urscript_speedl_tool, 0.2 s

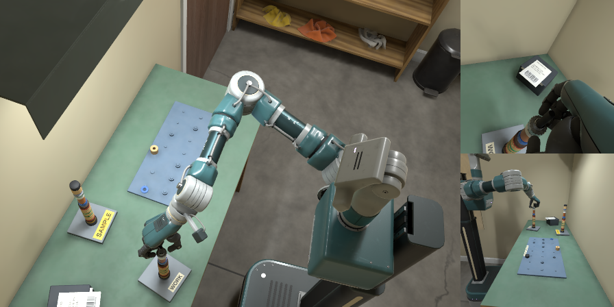R -74 1115 356, 8 97 -21, -94 1 -34, 18, tips 16 24 106, 17 70 107, 6 43 74, -10 40 64, -22 40 57. Camera 1332, 8 85 52, 100 -10 0

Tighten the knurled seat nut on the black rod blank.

speedl(in_tool([-0.003, 0.000, -0.001, 0.36, -0.02, -1.38]), a=5)
rq_move(207)
set_thumb([0.000, 0.000, 0.000])
set_index([0.000, 0.000, 0.000])
set_middle([0.000, 0.000, 0.000])
set_ring([0.000, -0.001, 0.009])
set_little([0.000, 0.000, 0.000])
